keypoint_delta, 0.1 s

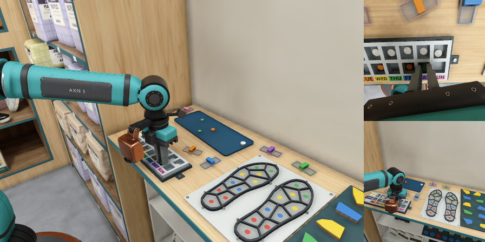R -96 492 698, 0 100 0, 74 0 -68, 13. Camera 523, -3 46 89, 100 7 0

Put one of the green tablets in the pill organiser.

R499500501493501507508500493
